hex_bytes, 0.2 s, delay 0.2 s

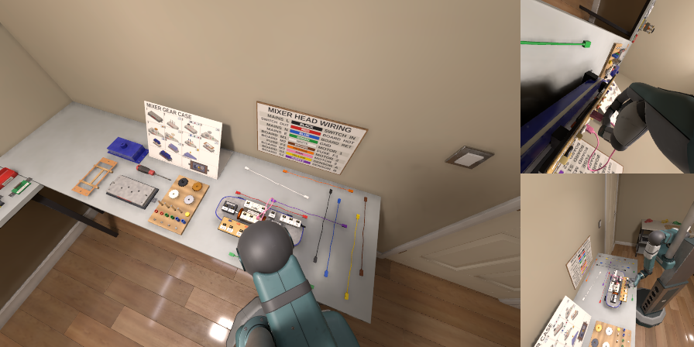R -23 813 232, 24 29 93, -97 3 24, 0, tips 18 40 107, 19 51 108, 7 45 63. Base. Head 82 58. Camera 931, 0 85 53, 100 0 0

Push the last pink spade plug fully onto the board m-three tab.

82880280D800800800FFF800800800800800800800800800800800800800800
